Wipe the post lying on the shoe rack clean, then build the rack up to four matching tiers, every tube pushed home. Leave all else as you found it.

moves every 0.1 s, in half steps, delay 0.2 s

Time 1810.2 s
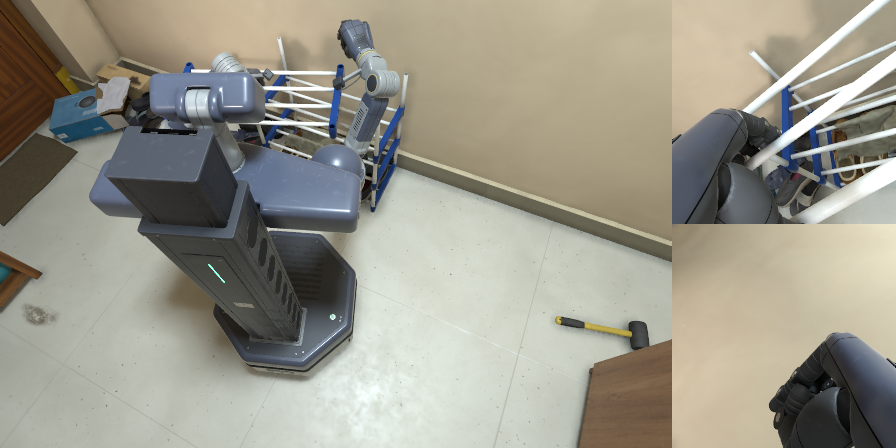C561 R492680497467554578479416550000t522544581i518547624m506543575r490540566l477538560e492744429 L421732498500600500489500401080t515501625i521403626m504407625r488404622l472407607e357726448

B510500492
Lm500507500r500505501 B510500492
B510500492
B509499492
B508499493
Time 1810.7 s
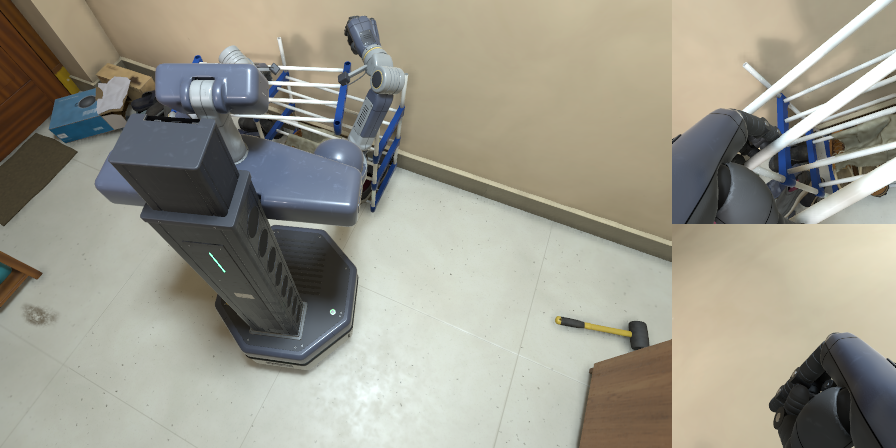C561 R497680501470554579481416551000t522544581i518547624m506543575r490540566l477538560e495744433 L426732504500600500486500401080t515501625i521403626m504407625r487404622l472407607e361726457

Lr501504500 B508500494
B507500494
B506500495
B506500496
Lr500505501 B505500496
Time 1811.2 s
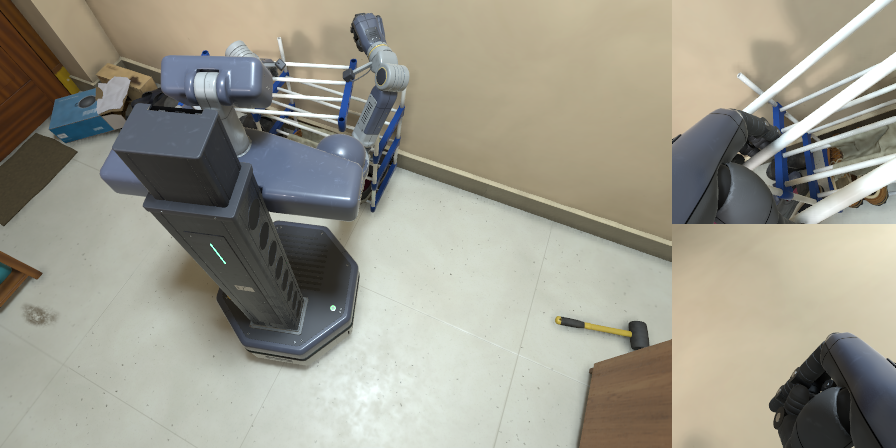C561 R501680504472554579482416551000t522544581i518547624m506543575r490540566l477538560e497744436 L430733509500600500483500401080t515500625i521403626m504407625r488404622l472407607e364726463

B503500497
B502500498
Lr500504500
B501500499
B501500499
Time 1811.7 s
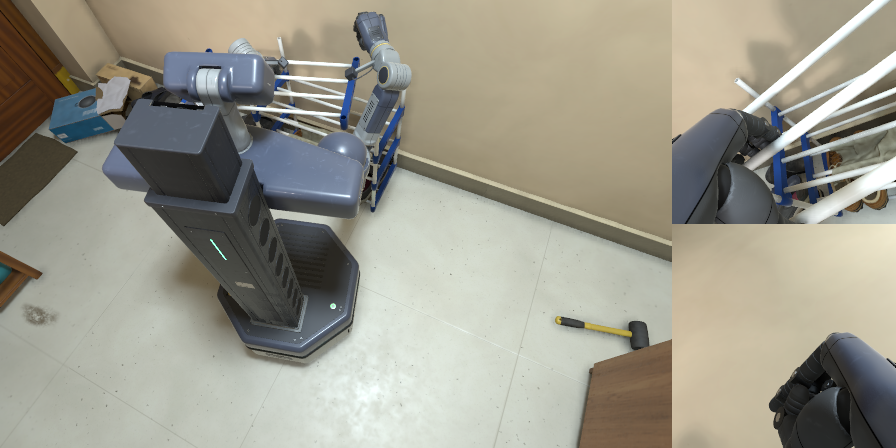C561 R503680505473554580483416551000t522544581i518547624m506543575r490540566l477538560e499744437 L432732511500600500482500402080t515501625i521403626m504407625r488404623l472407607e366726466

Lr500505500 B502500498
B504499497
B505499496
Lr500505501 B506500496
B507500495
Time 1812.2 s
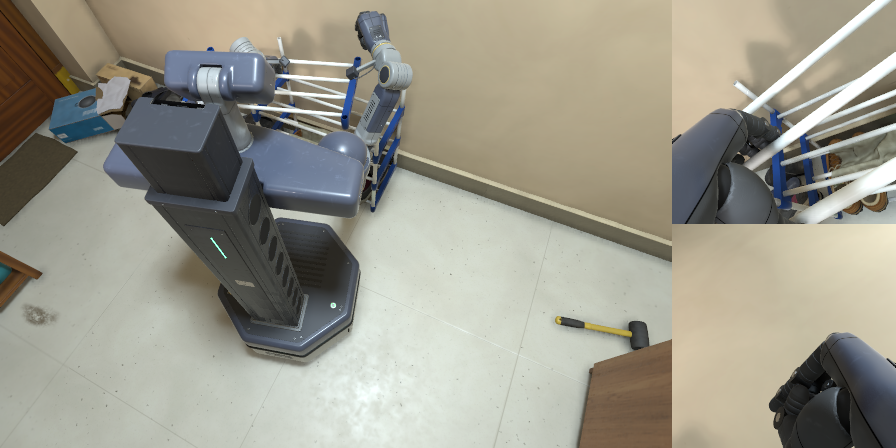C561 R504680506474554580483416551000t522544581i518547624m506543575r490540566l477538560e499744438 L434732512500600500482500402080t515501625i521403626m504407625r487404622l472407607e367726468

B508500493
B509500493
Lr501504500 B510500492
B510499492
B510499492
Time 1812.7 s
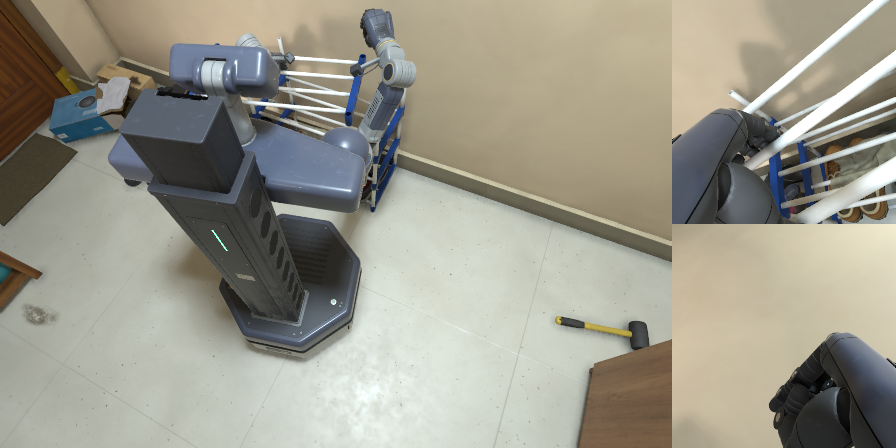C561 R508680509475554580484416552000t522544581i518547624m506543575r490540566l477538560e501744440 L438732516500600500479500402080t515501625i520403626m504407625r487404622l472407607e370726473

Lr500505501 B510499492
B510500492
B510500492
Lr500504500 B510500492
Lt500473500 B509500493
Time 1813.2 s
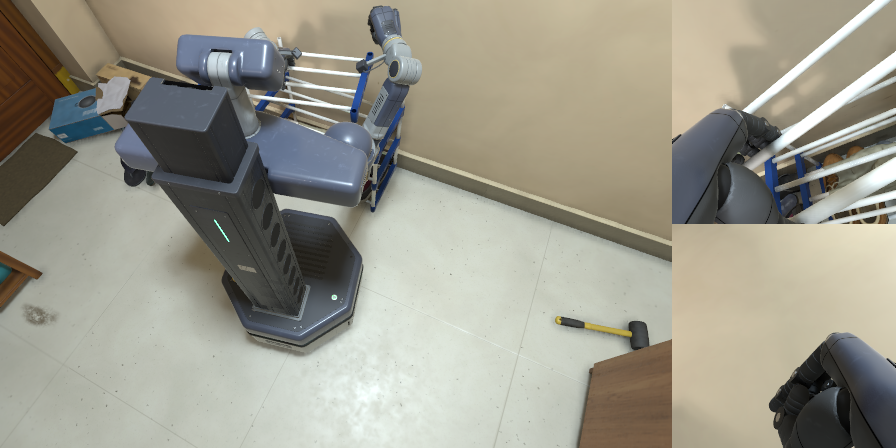C561 R514680512478554581486416552000t522544581i518547624m506543575r490540566l477538560e505744444 L444732521500600500476500403080t515501625i521403626m504407625r488404622l472407607e374726481

B508499494
Lr500505500 B507499494
B506500495
B504500496
B503500497
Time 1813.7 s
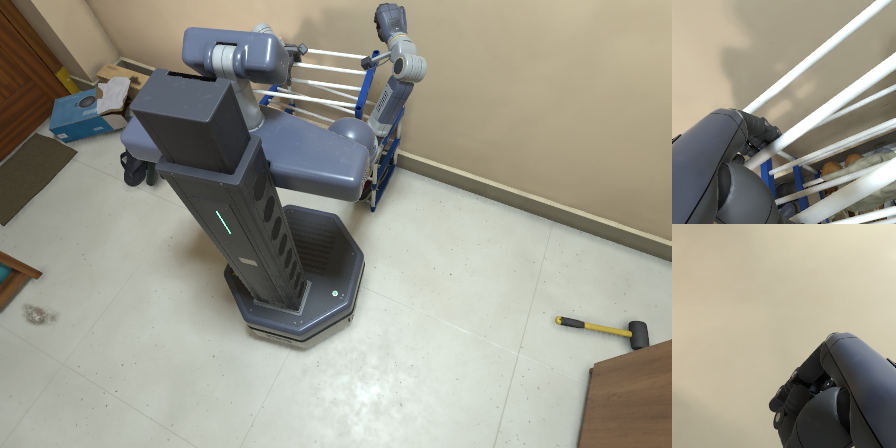C561 R518680514480554582487416553000t522544581i518547624m506543575r490540566l477538560e508744446 L449732526500600500474500404080t515501625i521403626m504407625r487404622l472407607e378726487

Lr501505501
B502500499
B510500493
B521499483
Lr500504500 B526498479
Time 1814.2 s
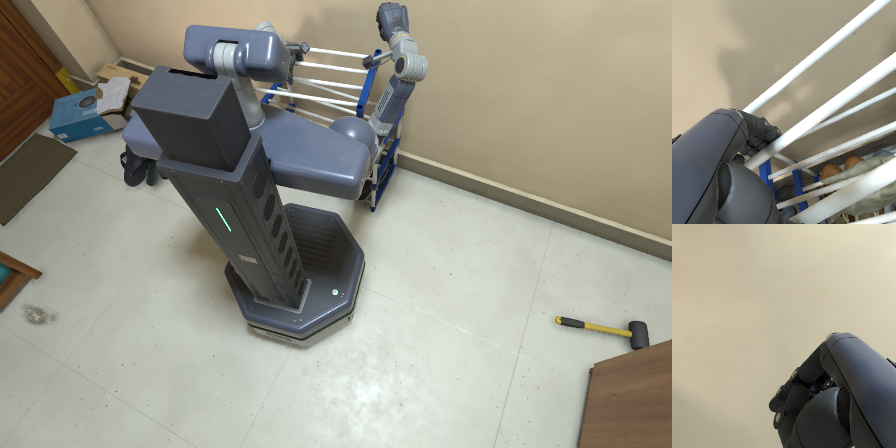C561 R520679515481554582488416553000t522544581i518547624m506543575r490540566l477538560e509744447 L450732527500600500473500404080t515501625i521403626m504407625r488404622l472407607e379726489

B521499483
hold
Lr500505500
hold
hold
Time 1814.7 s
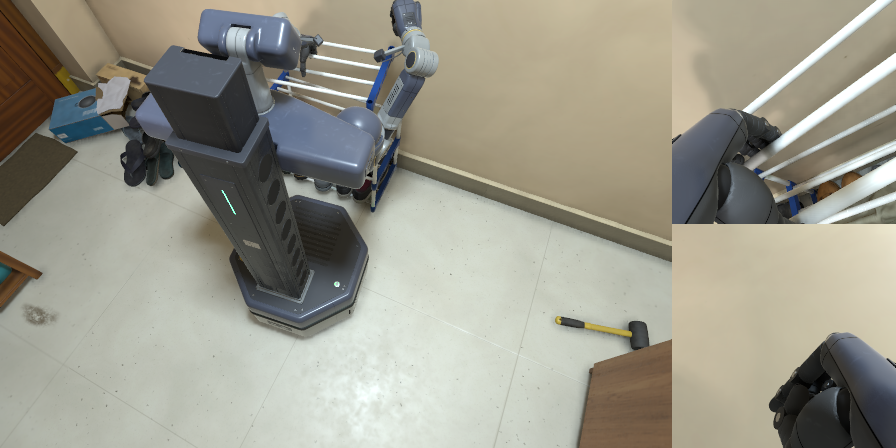C561 R529680520485554583491416553000t522544581i518547624m506543575r490540566l477538560e515744453 L460733536500600499468499405080t515501625i521403626m504407625r488404622l472407607e388726502

Lr500505501
Lr500506501
hold
Lr500505500
hold
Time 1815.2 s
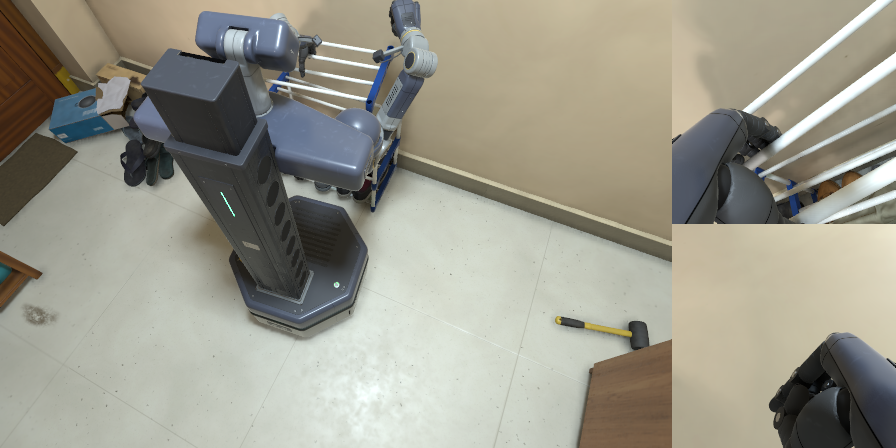C561 R529680519485554583490416553000t522544581i518547624m506543575r490540566l477538560e515744453 L460732535500600500468500405080t515501625i521403626m504407625r487405622l472407607e388726501

Lm501507500
L499498498
hold
hold
hold
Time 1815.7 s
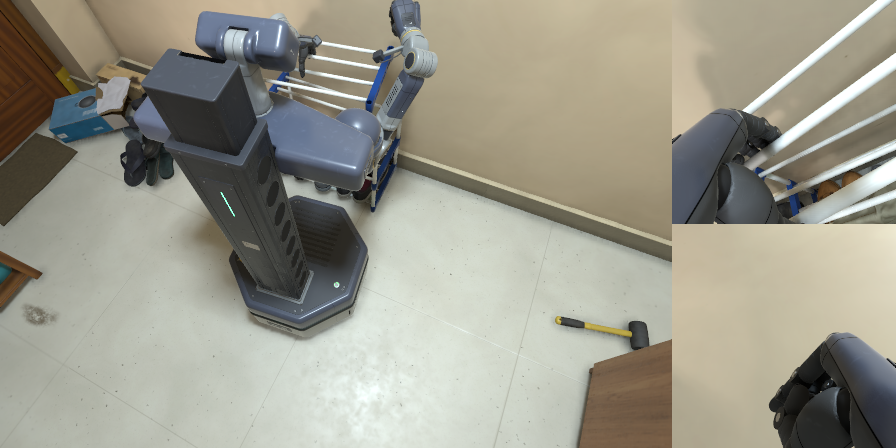C561 R529680519485554583490416553000t522544581i518547624m506543575r490540566l477538560e515744453 L460733535500600500468500405080t515501625i521404626m504407625r487405622l472407607e388726501

Lr501506501
hold
hold
Lr500505500
R499502496 L503494498r500504500
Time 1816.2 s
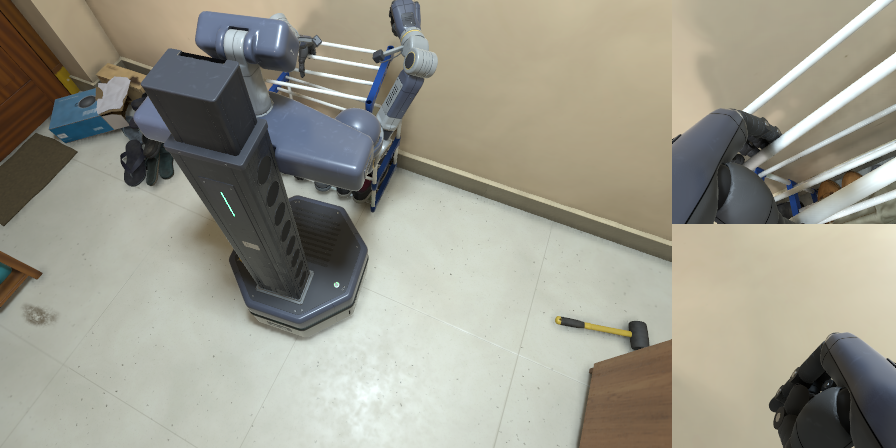C561 R529680519485554583490416553000t522544581i518547624m506543575r490540566l477538560e515744453 L460733535500600500468500405080t515501625i521404626m504407625r488405622l472407607e387726501

R503514490497500500500 L512486499502502506500
R507532480492502499500 L526472501504504512500r500505501
R511554469486502498500 L541456501506508518500
R513572460480502497500 L553442500507510522500
R516580455478504497500 L560436500508510524500r500504500
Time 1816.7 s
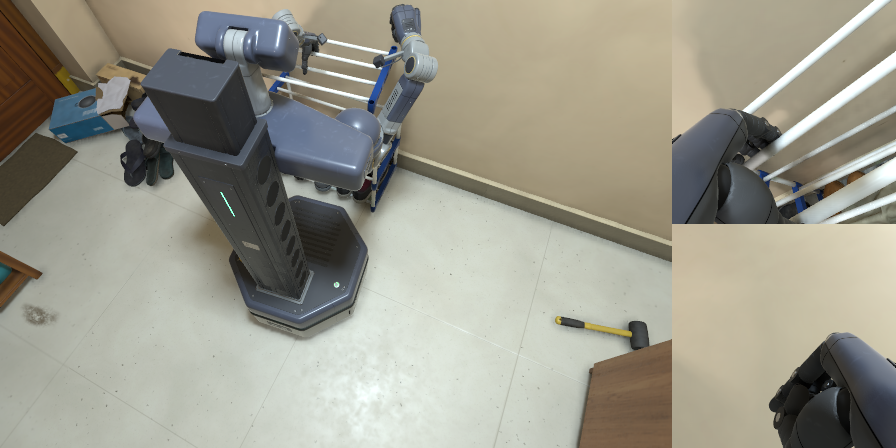C561 R530685516486558581490418557000t522544581i518547624m506543575r490540566l477538560e515746450 L464729536494600501466499406080t515501625i521404626m504407625r488404622l472407607e391722504

R517584452478504497500 L558442501508510524500
R517586452478502497500 L547462502507508520500
R515586454476502498500 L533486500506506515500r500505500
R513586455476504498500 L517514500
R515586454478504497500 L506530501501502502500e499510498
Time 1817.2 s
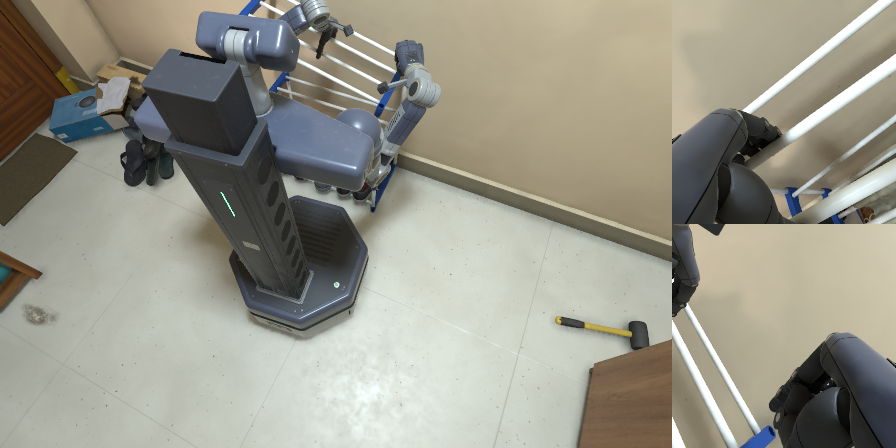C561 R535709504490573567490432573000t522544581i518547624m506543575r490540566l477538560e513756437 L477716537474596509458497409080t515501625i521404626m504407625r488404622l472407607e410704509

R515586454476502495500 L500528500m500507499r500505501
R515586454476502495500 L499518498
R515586454478504497500
R516586455478504497500
R516582458478502497500 Lr501504500
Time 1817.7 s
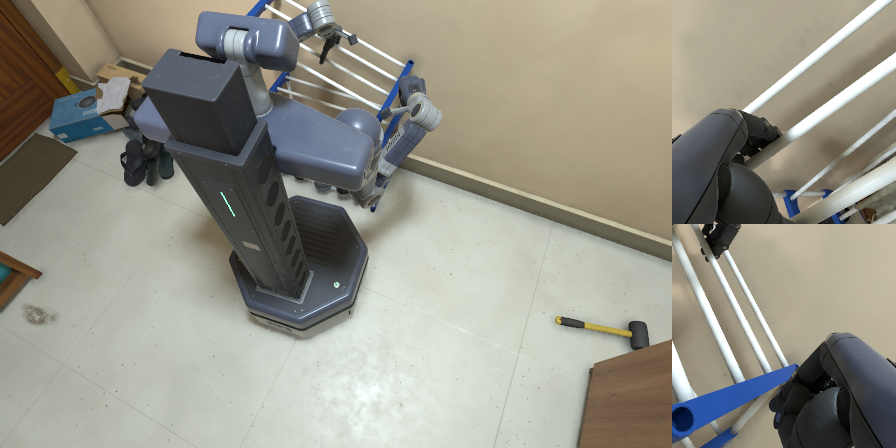C561 R539734490494586550491450586000t522544581i518547624m506543575r490540566l477538560e508762421 L479722537472595510457497410080t515501625i521404626m504407625r488405622l472407607e411705509

R512572463480502497500
R508552471486502498500
R504532482490502500500 Lm500507500r500505501
R501514492
hold
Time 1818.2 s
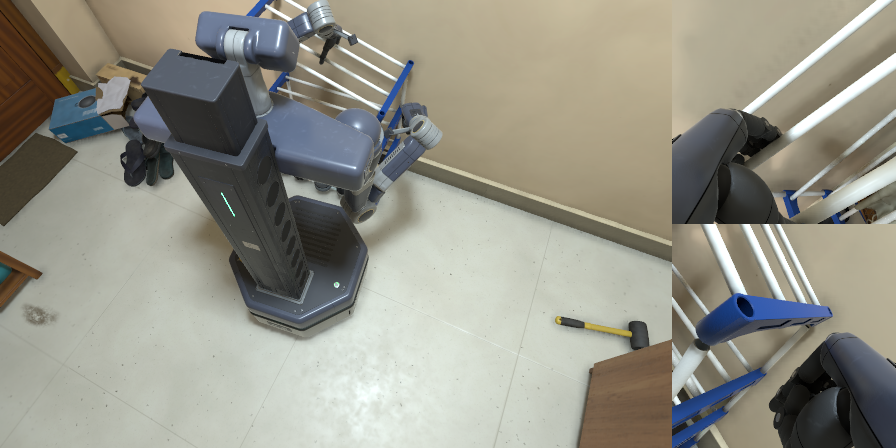C561 R543753480497594535493465593000t522544581i518547624m506543575r490540566l477538560e501765409 L479722537472595510457497410080t515501625i521404626m504407625r488405622l472407607e411706509

Lr500504500
hold
hold
hold
Lr500505501
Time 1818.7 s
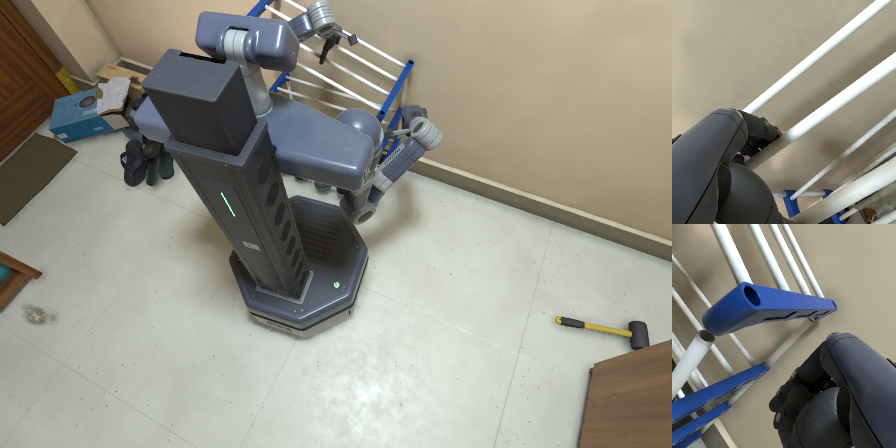C561 R543754479497594533493466594000t522544581i518547624m506543575r490540566l477538560e501765408 L479722537472595510457497410080t515501625i521404626m504407625r488404622l472407607e411706509

hold
hold
Lr500504500
hold
hold
hold
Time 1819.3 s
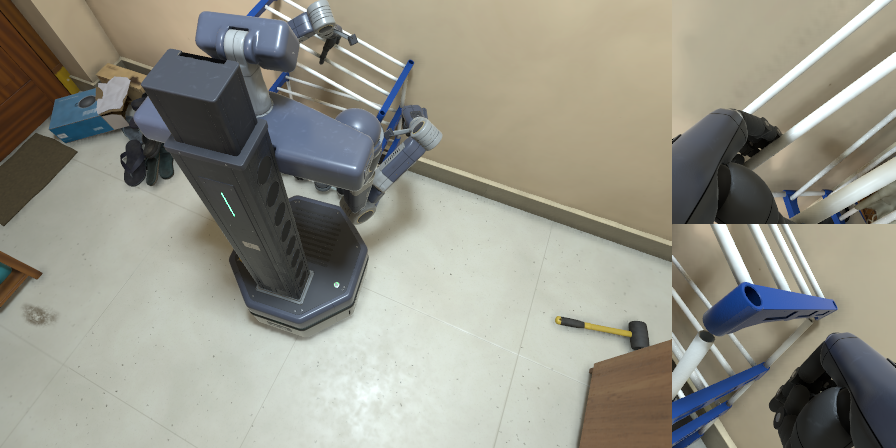C561 R543754480497594533493466594000t522544581i518547624m506543575r490540566l477538560e501765408 L479722537472595510457497410080t515501625i521404626m504407625r488405622l472407607e411706509

Lr501505500
hold
hold
Lr500505501
hold
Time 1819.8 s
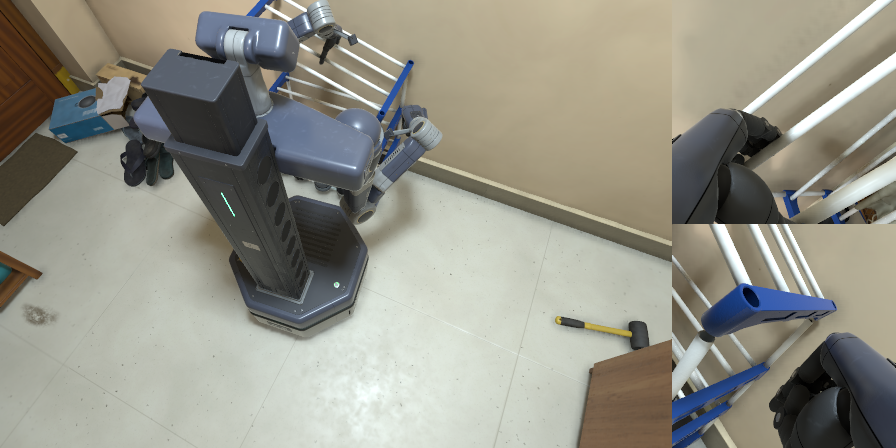C561 R543754480497594533493466594000t522544581i518547624m506543575r490540566l477538560e501765408 L479722537472595510457497410080t515501625i521404626m504407625r488405622l472407607e411706509

hold
Lr500504500
hold
hold
Lr500505501
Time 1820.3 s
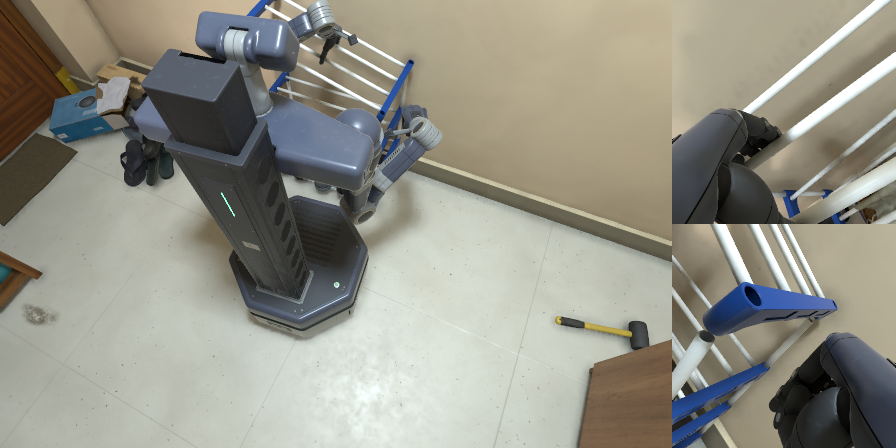C561 R543754480497594533493466594000t522544581i518547624m506543575r490540566l477538560e501765408 L479722537472595510457497410080t515501625i521404626m504407625r488405622l472407607e411706509

Lt499473500
hold
Lr500504500
hold
hold
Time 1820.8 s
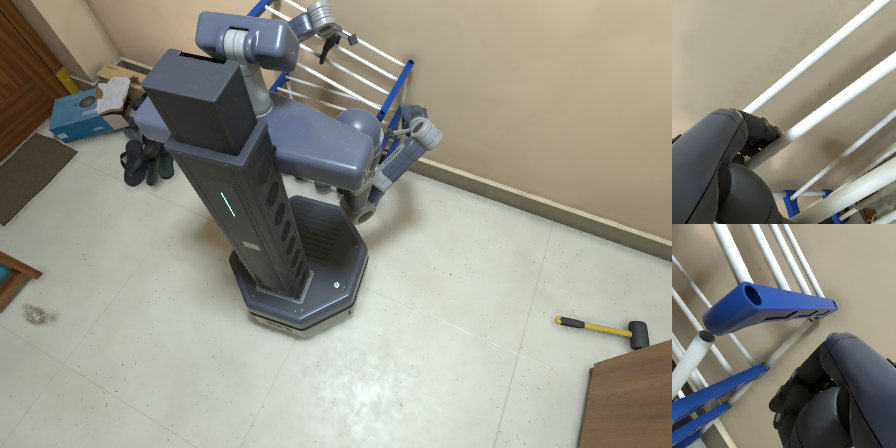C561 R543754480497594533493466594000t522544581i518547624m506543575r490540566l477538560e501765408 L479722537472595510457497410080t515501625i521404626m504407625r488405622l472407607e411706509

hold
Lr501505501
hold
L499498498
L500504497r500504500
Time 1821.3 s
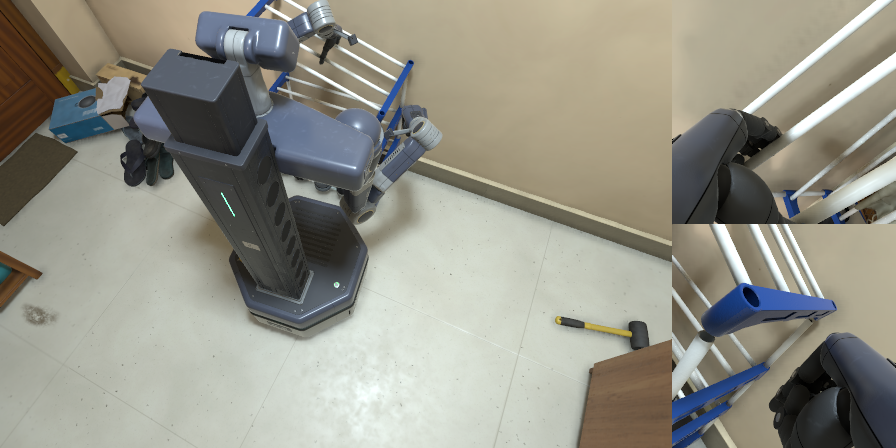C561 R543754480497594533493466594000t522544581i518547624m506543575r490540566l477538560e501765408 L479722537472595510457497410080t515501625i521404626m504407625r488405622l472407607e411706509

L502508496502500499500
L504510495
L502508496503500500500
L503508498r500505501
L502506499
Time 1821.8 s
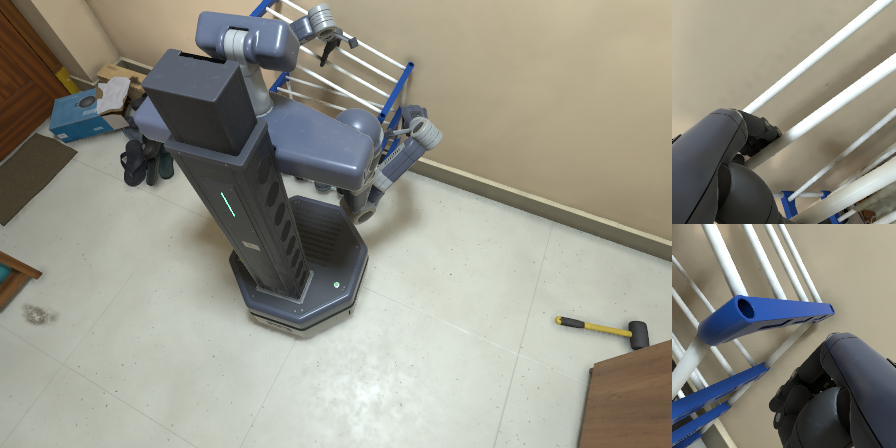C561 R543754480497594533493466594000t522544581i518547624m506543575r490540566l477538560e501765408 L479725536472595511457498410080t515501625i521404626m504407625r488404622l472407607e411707509

hold
L497498500r500504500
L494498499
L493498500
L494498502
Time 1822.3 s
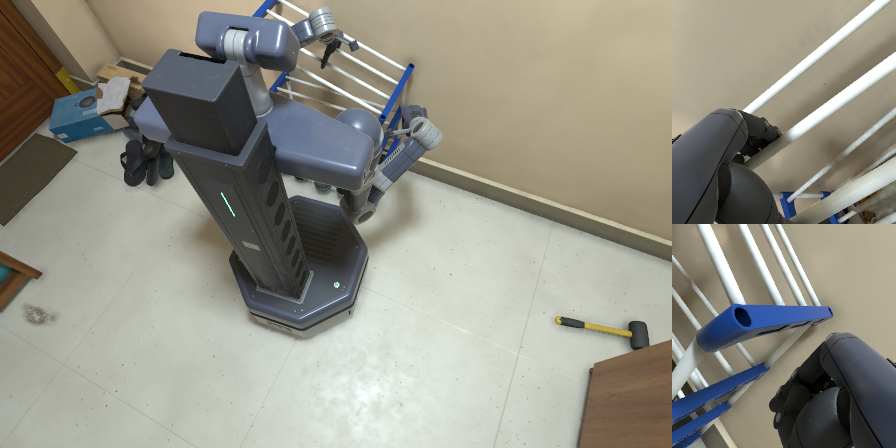C561 R543754480497594534493466594000t522544581i518547624m506543575r490540566l477538560e501765408 L480726536472595512457498410080t515501625i521404626m504407625r488405622l472407607e411708508

L496500501500500497500
L494506499499500496500r500505500
L493512500498500494500
L490520503497500492500
L488526504494500489500
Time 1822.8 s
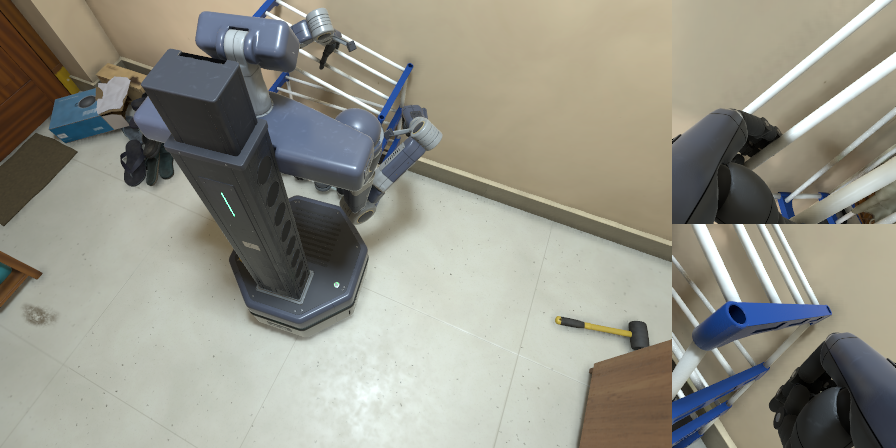C561 R543754479497594534493466594000t522544581i518547624m506543575r490540566l477538560e501765408 L478728537474596511457499410080t515501625i521404626m504407625r488405622l472407607e409710508

L488530504492500486500
L488534504494500485500r501505501
L488534504494500485500e466532488
L490532503494500485500
L491530502495500486500r500504500
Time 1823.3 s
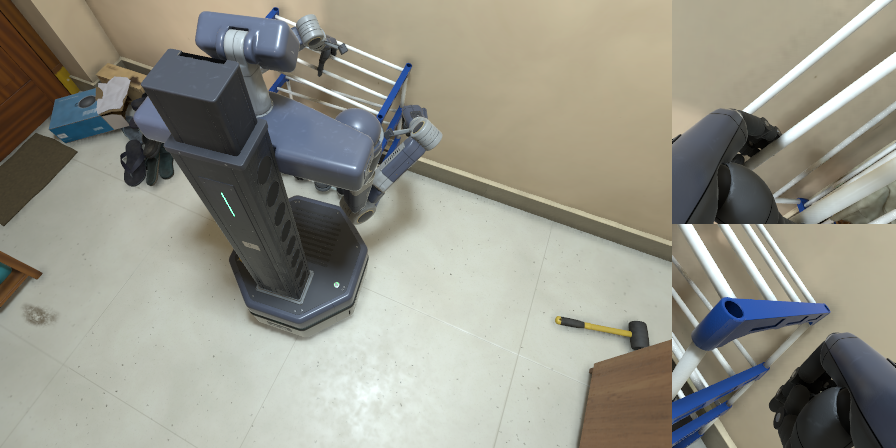C561 R543754480497594533493466594000t522544581i518547624m506543575r490540566l477538560e501765408 L476737538486599505457499410080t515501625i521404626m504407625r488404622l472407607e402718506

L494526502494500489500
L496520501496500491500
L497516500497500492500r500505501
L497510500
L499506498499500498500
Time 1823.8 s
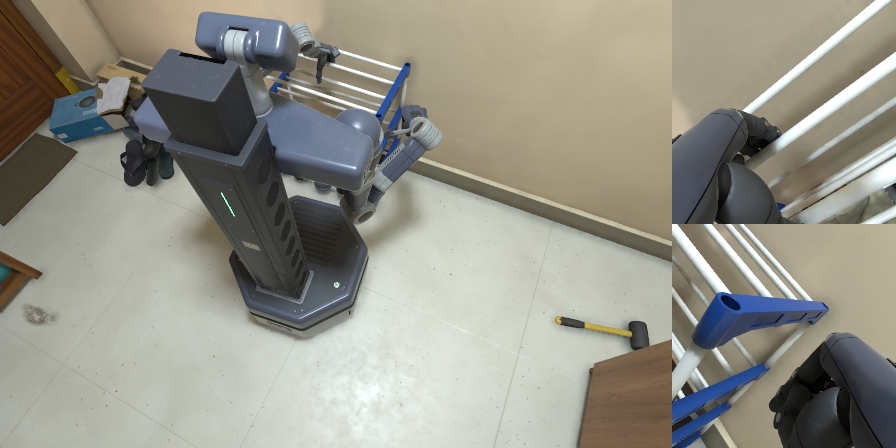C561 R543754480497594533493466594000t522544581i518547624m506543575r490540566l477538560e501765409 L475744539497600500457499410080t515501625i521403626m504407625r488404622l472407607e395726502

L499506498499500498500r500504500
L499506498
hold
Lr501505500
L499506498
hold
Lr500505501
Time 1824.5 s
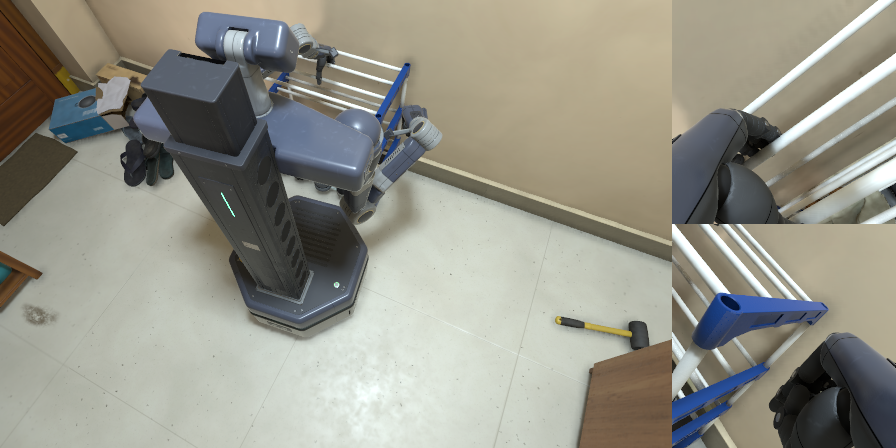C561 R543754479497594534493466594000t522544581i518547624m506543575r490540566l477538560e501765408 L475745539499600499457499410080t515501625i521404626m504407625r488405622l472406607e394728501

hold
hold
hold
Lr500504500
hold
Li500514502l500501501
Lr500505501
hold
hold
Lr501504500l500502501
hold
hold
Lt500473500r500505501
hold
hold
Lr500504500
hold
hold
hold
Lr500505501
hold
hold
Lr500504500
hold
hold
hold
Lr501505501
hold
hold
Lr500504500
hold
Lt501473500
hold
hold
Lr500505501
hold
hold
Lr500504500
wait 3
L499506498500500500500
Lt500473500
hold
Lr500505500
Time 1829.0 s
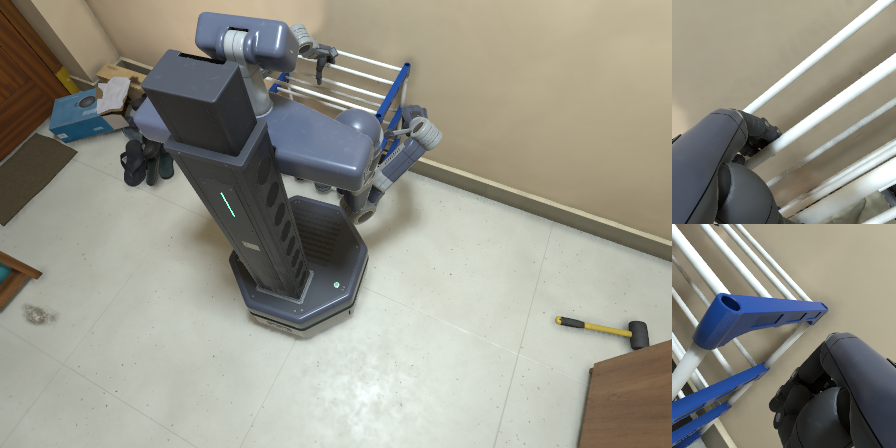C561 R543754479497594534493466594000t522544581i518547624m506543575r490540566l477538560e501765409 L475745539499600499456499410080t515501625i520403626m504407625r488405622l472407608e394728501

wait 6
Lr501505501
Li499515502
hold
Lr500504500
hold
hold
Lr500505501l500501500
hold
hold
Lr501504500l500499500
hold
hold
Ll499500500
Ll499501500
hold
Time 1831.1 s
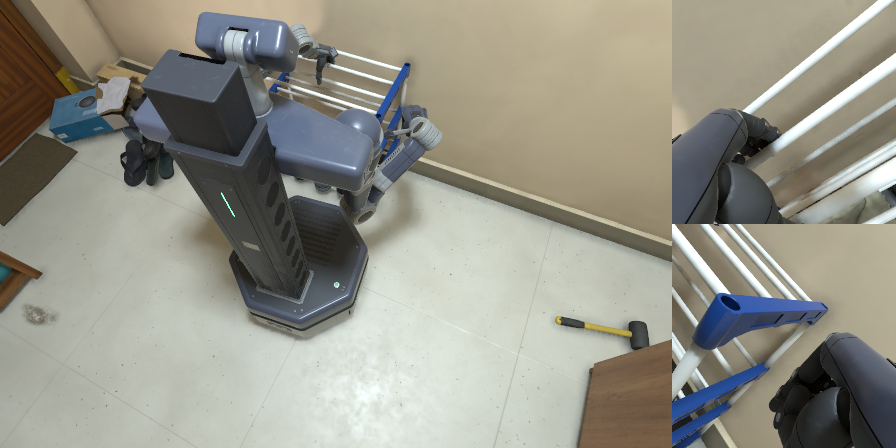C561 R543754479497594534493466594000t522544581i518547624m506543575r490540566l477538560e501765409 L475745539499600500456499410080t515501625i520403626m504407625r488405622l473407608e394728501

Ll500499500
hold
Lt499473500r500504500
Ll499500500
hold
Lr500505501
hold
hold
Lr500504500
Li500514502
hold
hold
Lr501505500
hold
hold
hold
hold
hold
Lr500505501
hold
hold
Lr500504500
hold
hold
Lr500505501
hold
hold
Lr501504500
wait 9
Lr500504500
hold
L500506500
L500506500500502500500r500505501
hold
hold
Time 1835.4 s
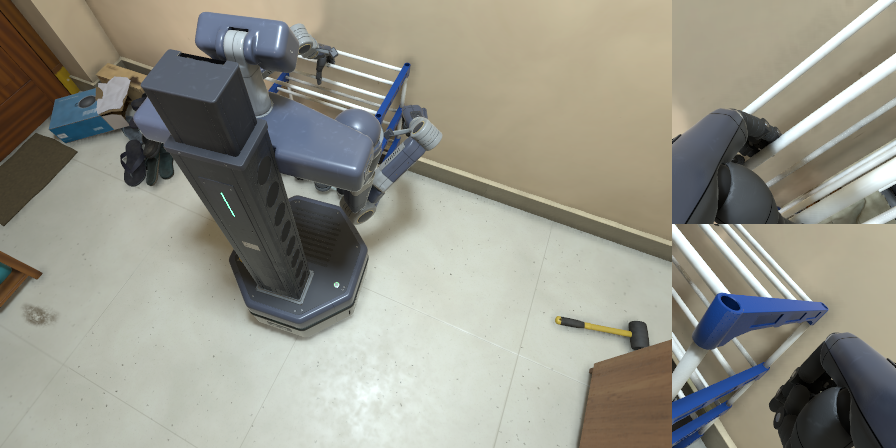C561 R543754479497594534493466594000t522544581i518547624m506543575r490540566l477538560e501765409 L475745539499600499456499410080t515501625i520403626m504407625r488405622l472407608e394728501

Li501514502r500504500l500499500
Lr500503500
Ll500501500
Lr500504500l500501500
Ll500501500
L499506496l500499500
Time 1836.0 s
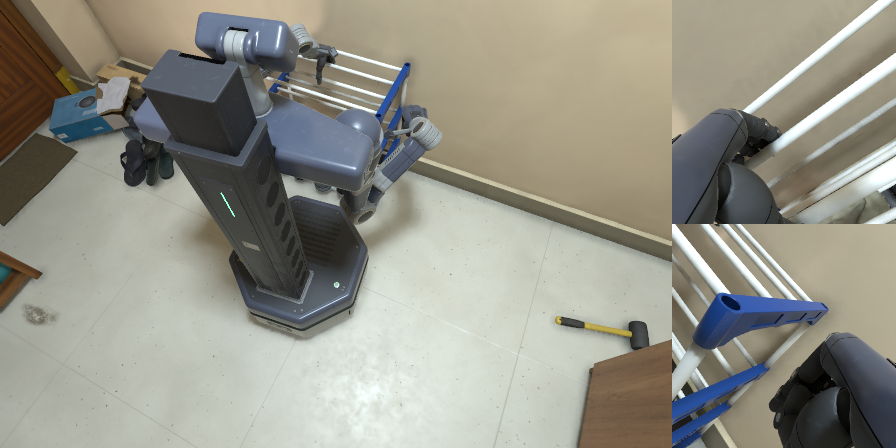C561 R543754479497594534493466594000t522544581i518547624m506543575r490540566l477538560e501765409 L475745539499600500456499410080t515501625i521403626m504407625r487405622l472406608e394728501

Lr501505501l500500501
hold
L499506498
Lr500504500
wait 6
Lr500505501
hold
hold
Lr500504500
Lr500503500
hold
Lr501504500
hold
hold
Lr500505501
hold
hold
Lr500504500
Lr500503500
hold
Lr500504500
hold
Li500514502
Lr501505500
hold
hold
hold
Lr500505501
hold
hold
Lr500504500
hold
L500506500
hold
Lm501506500r501505501
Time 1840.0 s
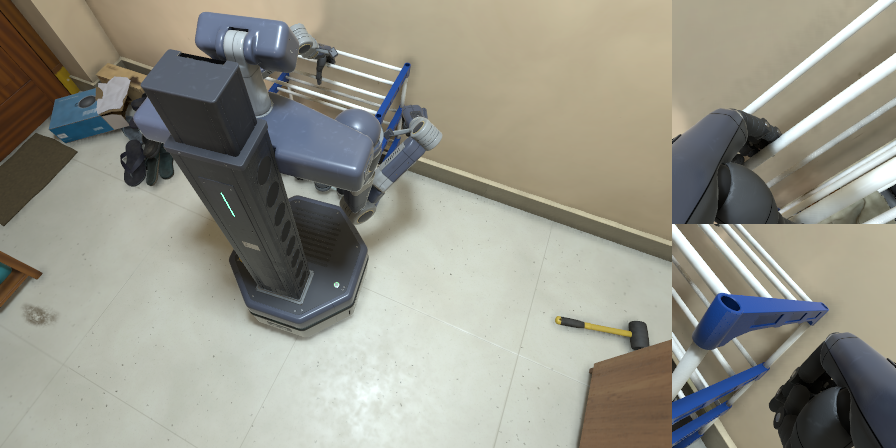C561 R543754479497594534493466594000t522544581i518547624m506543575r490540566l477538560e501765409 L475745539500600499456499410080t515501625i521403626m504407625r487405622l472406607e394728501

hold
hold
Lr500504500l499501501
Lr500503500
hold
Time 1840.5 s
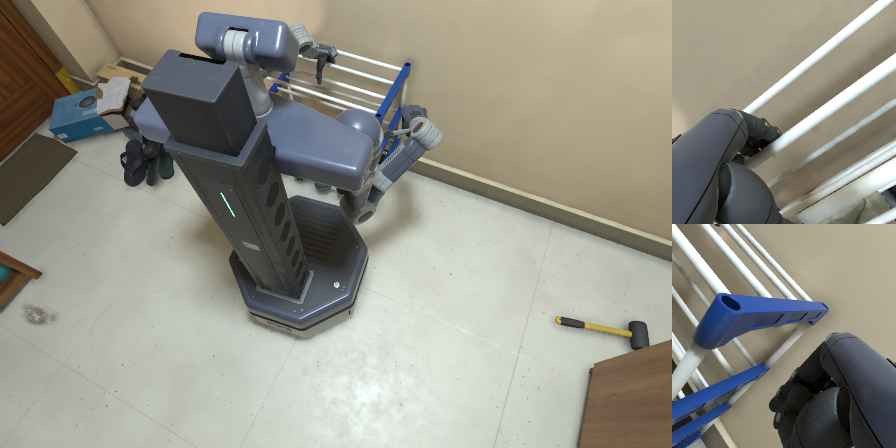C561 R543754479497594534493466594000t522544581i518547624m506543575r490540566l477538560e501765409 L475745539500600499456499410080t515501625i521403626m504407625r488405623l472406607e394728501

Lr500504500l500502501
Ll500501500
hold
Lr500505500
Li500514501l500499500
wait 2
L499506496l500501500
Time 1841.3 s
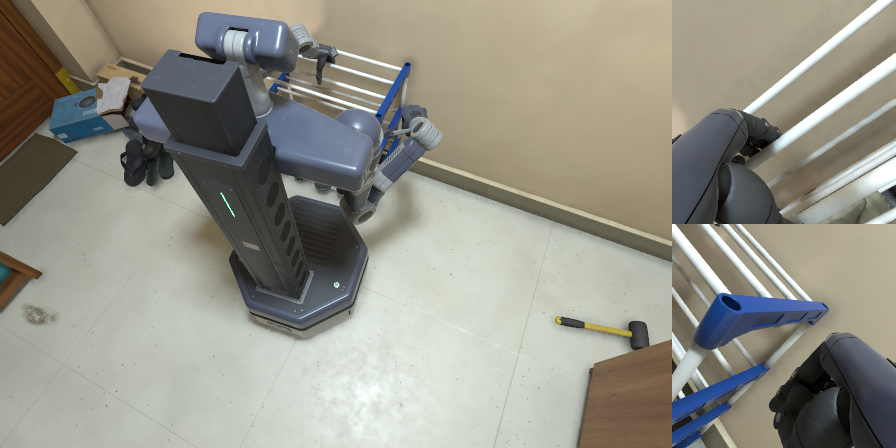C561 R543754479497594534493466594000t522544581i518547624m506543575r490540566l477538560e501765409 L475745539499600500456499410080t515501625i521404626m504408625r488405622l472408608e394728501

L499506496500500500500
hold
Lr501505501l500499500
hold
hold
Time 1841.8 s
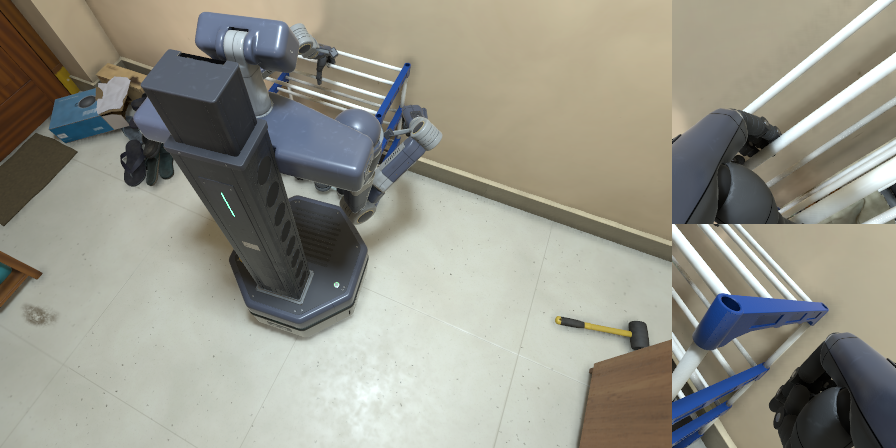C561 R543754479497594534493466594000t522544581i518547624m506543575r490540566l477538560e501765409 L475746539499600499456499410080t515501625i521404626m504408625r487405622l472407608e394728501

Lr500504500l500501500
Ll500502501
Ll500501500
Lr500505501l499500500
hold
hold
Lr500504500
hold
hold
Lm500506500
Lr501505501
hold
hold
Lr500504500
Lr500503500
hold
Lr500504500
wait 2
Lr501505501l500501500
hold
Ll501500500
Lr500504500l500499500
L500506500r500503500
Ll499501501
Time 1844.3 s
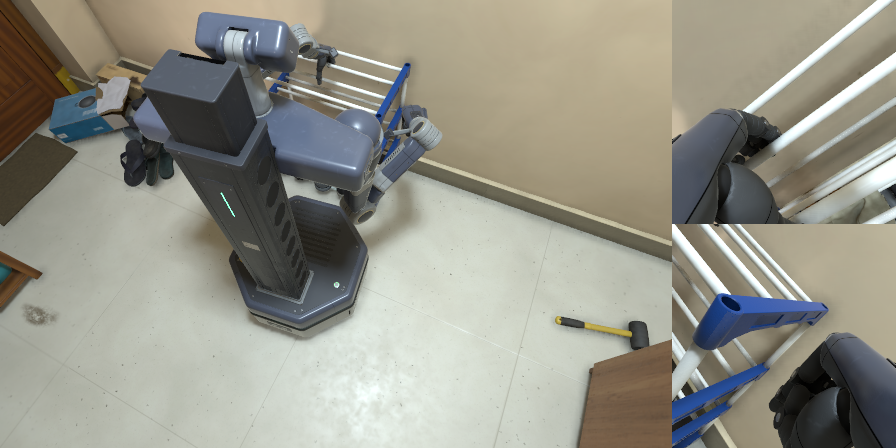C561 R543754479497594534493466594000t522544581i518547624m506543575r490540566l477538560e501765409 L475746539499600499456499410080t515501625i521404626m504408626r488405623l473407608e394728501

Lr500504500
Ll500502501
Ll500501500
Lr500505501
hold
L500506500500502500500l500499500
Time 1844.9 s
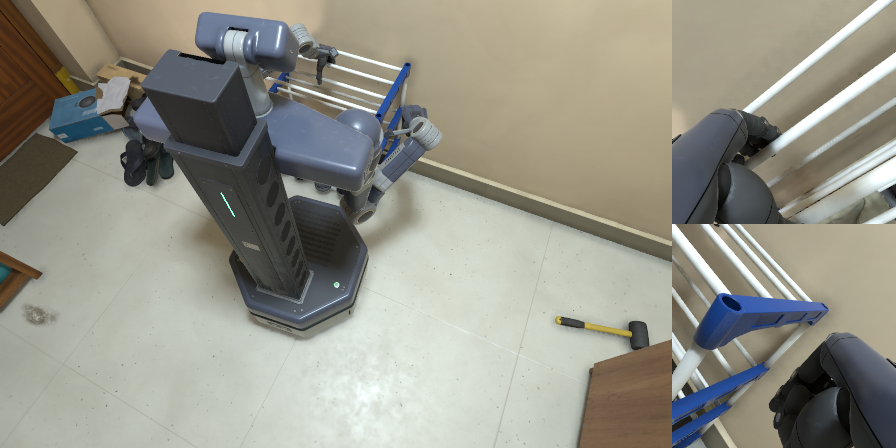C561 R543754479497594534493466594000t522544581i518547624m506543575r490540566l477538560e501765409 L475746539499600499456499410080t515501625i521404626m504408626r488405622l472407608e394728501

Lr501504500
L499506498r501503500
Ll500501500
Lr500504500
L499504496500500500500
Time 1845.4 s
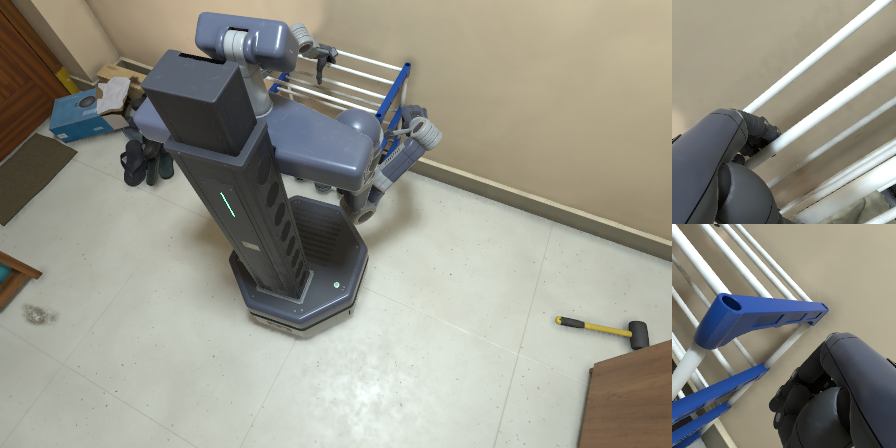C561 R543754479497594534493466594000t522544581i518547624m506543575r490540566l477538560e501765409 L475746539499600499455499411080t515501625i521404626m504408626r488405622l472406608e394728501

Ll499499500
Lr500505500
L499506498
Ll500502501
hold
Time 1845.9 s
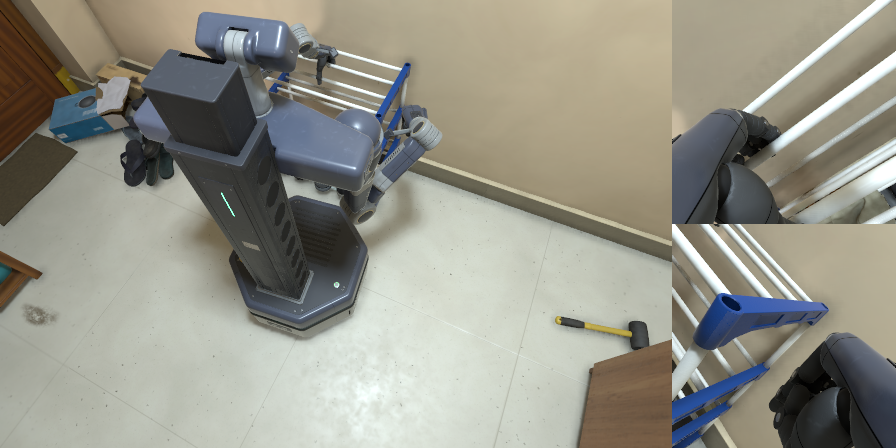C561 R543754479497594534493466594000t522544581i518547624m506543575r490540566l477538560e501765409 L475746539499600499455499410080t515501625i520404626m504408626r488405622l472406608e394728501

Lr501505501
Ll500501500
hold
Lr500504500
Ll500499500
hold
Lr501505500
Ll499501500
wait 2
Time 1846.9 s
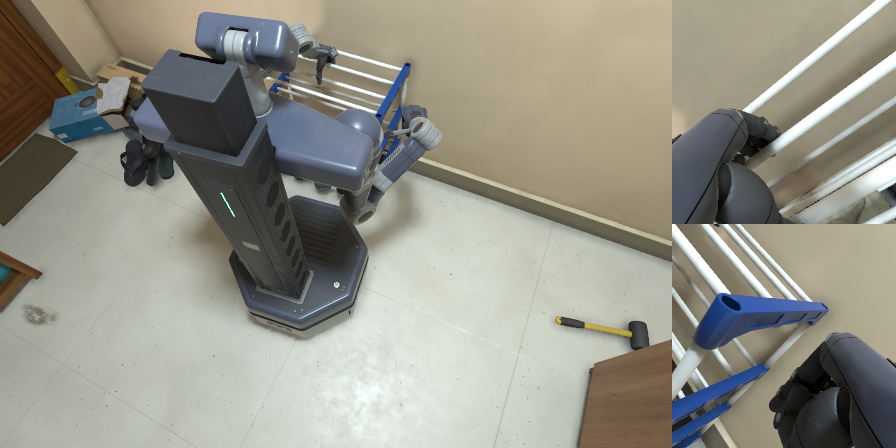C561 R543754479497594534493466594000t522544581i518547624m506543575r490540566l477538560e501765409 L475746539499600499455499410080t515501625i520404626m504408626r488405622l472406608e394728501

Ll500499500
Lr500505501
hold
Ll499501500
Lr500504500
hold
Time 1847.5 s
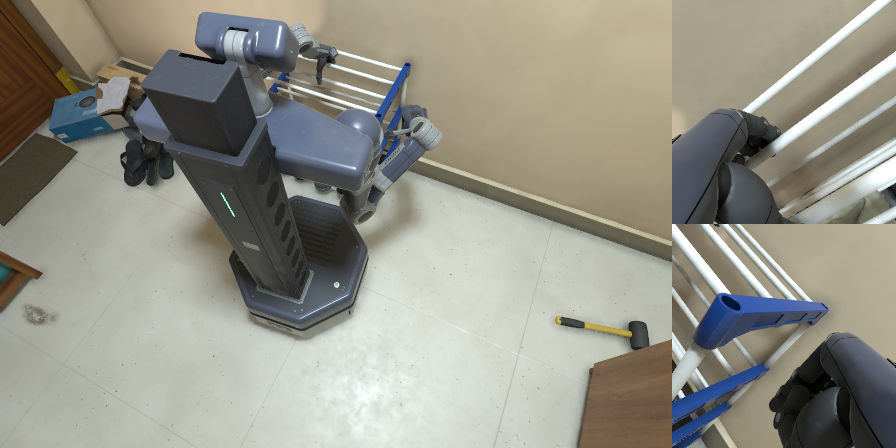C561 R543754479497594534493466594000t522544581i518547624m506543575r490540566l477538560e501765409 L475746539499600499455499410080t515501625i520404626m504408626r488405622l472406608e394728501

Ll500499500
Lr501505500
hold
Ll499500500
Ll499501500
hold
Ll499500500
Li501513502l499499500
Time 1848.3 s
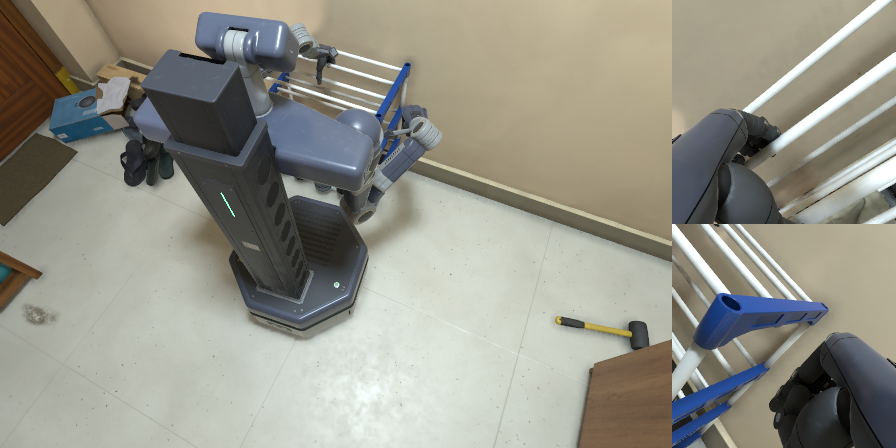C561 R543754479497594534493466594000t522544581i518547624m506543575r490540566l477538560e501765409 L475746539499600499455499410080t515501625i520404626m504408626r488406622l472407608e394728501

hold
hold
Lt498473499m500506499r500505501l500502501
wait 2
Lt498473500i500514502r500504500
Ll500501500
hold
Lr500505501
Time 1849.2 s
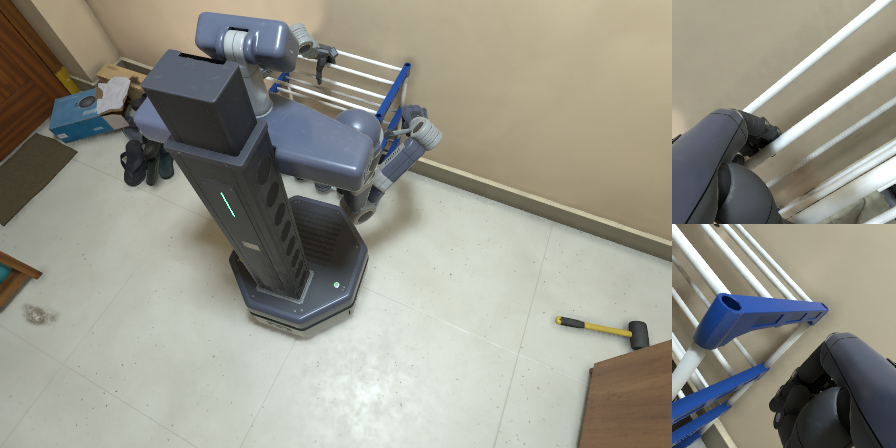C561 R543754479497594534493466594000t522544581i518547624m506543575r490540566l477538560e501765409 L475746539499600499456499410080t515500624i521404626m504408625r488405622l472407608e394728501

L499504498500500500500l500500501
hold
Lr501504500
L499504496r501503500l500502501
Ll500501500
